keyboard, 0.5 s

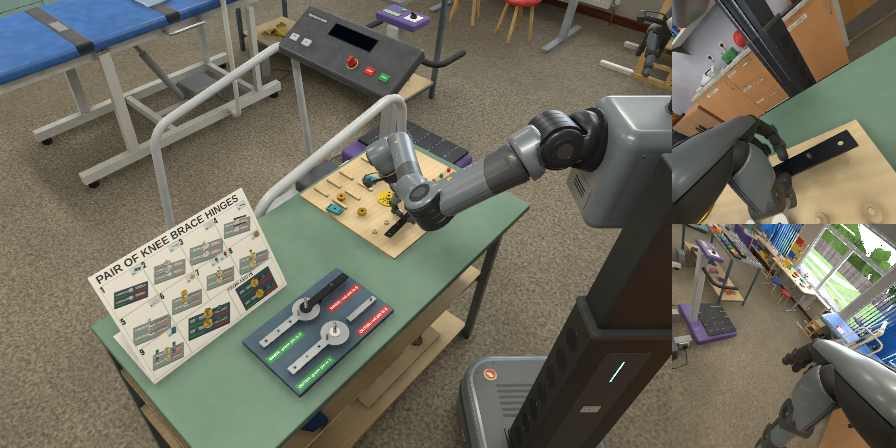R 822 667 1304, 1 100 -1, 34 0 94, 96, tips 17 -13 122, 29 106 123, 6 107 125, -18 107 121. L 213 1093 1148, 0 100 1, -88 0 47, 7, tips 17 -29 108, 25 -61 109, 6 -44 65, -14 -43 57. Base. Camera 1142, 0 70 72, 100 0 0

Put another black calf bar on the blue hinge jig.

L> a38 r47 s76 k1 q33 x7
